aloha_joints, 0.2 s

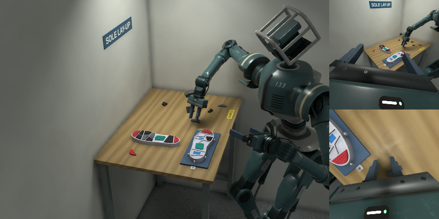R joints 82 108 -109 131 -109 50 9, 296 -403 58, 32 11 -94, 31 -95 0, 33. L joints 24 46 5 109 -55 75 -65, 427 207 341, 18 -98 -7, -94 -15 -31, 110. Torso joints 408. Base. Camera 1263 1256 1179, -37 -79 -49, -89 45 -4
[0.410, 0.797, 0.081, 1.907, -0.962, 1.300, -1.136, 1.00, 1.435, 1.885, -1.900, 2.291, -1.906, 0.864, 0.163, 0.30, 0.408, 0.000, 0.000, 0.000]

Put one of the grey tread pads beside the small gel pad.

[0.410, 0.797, 0.081, 1.907, -0.963, 1.300, -1.136, 1.00, 1.433, 1.901, -1.915, 2.322, -2.020, 0.880, 0.401, 0.30, 0.408, 0.000, 0.000, 0.000]
